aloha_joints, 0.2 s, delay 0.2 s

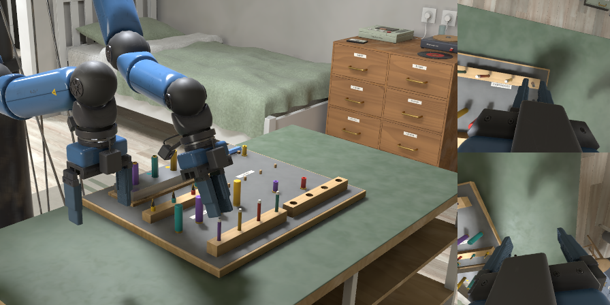R joints -5 30 78 -1 -108 4, 611 -186 976, 0 0 -100, 0 -100 0, 94. L joints -19 34 60 -8 -69 21, 702 23 932, 42 0 -91, 0 -100 1, 22. Torso joints 772. Base. Camera 1453 -784 1474, -63 69 -36, 73 68 3
[-0.333, 0.588, 1.039, -0.137, -1.206, 0.361, 0.24, -0.079, 0.517, 1.369, -0.010, -1.880, 0.075, 1.00, 0.772, 0.000, 0.000, 0.000]

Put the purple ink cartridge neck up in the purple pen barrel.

[-0.336, 0.594, 0.990, -0.141, -1.163, 0.370, 0.24, -0.079, 0.517, 1.369, -0.010, -1.880, 0.075, 1.00, 0.772, 0.000, 0.000, 0.000]
